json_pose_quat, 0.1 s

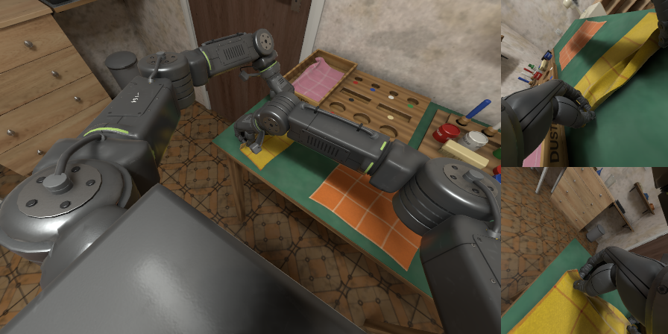R 423 270 817, 11 2 -99, 9 100 3, 0, tips 16 31 105, 18 42 101, 4 38 98, -10 50 102, -24 52 92. L 599 257 814, 6 -3 -100, 10 100 -2, 0, tips 18 -34 104, 18 -46 104, 4 -41 101, -11 -50 102, -27 -66 94. Base. Head 34 57. Camera 112 42 1279, 44 30 -84, 57 -82 0
{"right": {"position": [0.423, 0.270, 0.817], "rotation": [0.053, 0.047, 0.997, 0.015], "gripper": 0.000, "thumb": [0.016, 0.031, 0.105], "index": [0.018, 0.042, 0.101], "middle": [0.004, 0.038, 0.098], "ring": [-0.010, 0.050, 0.102], "little": [-0.024, 0.052, 0.092]}, "left": {"position": [0.599, 0.257, 0.814], "rotation": [0.032, 0.048, 0.998, -0.013], "gripper": 0.000, "thumb": [0.018, -0.034, 0.104], "index": [0.018, -0.046, 0.104], "middle": [0.004, -0.041, 0.101], "ring": [-0.011, -0.050, 0.102], "little": [-0.027, -0.066, 0.094]}, "base": [0.000, 0.000, 0.000], "head": [0.601, 0.999]}

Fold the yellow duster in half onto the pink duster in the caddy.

{"right": {"position": [0.422, 0.268, 0.822], "thumb": [0.017, 0.041, 0.102], "index": [0.017, 0.034, 0.096], "little": [-0.023, 0.052, 0.092]}, "left": {"position": [0.599, 0.255, 0.820], "rotation": [0.035, 0.048, 0.998, -0.011], "thumb": [0.018, -0.042, 0.101], "index": [0.017, -0.036, 0.098], "ring": [-0.011, -0.051, 0.102], "little": [-0.028, -0.069, 0.093]}}
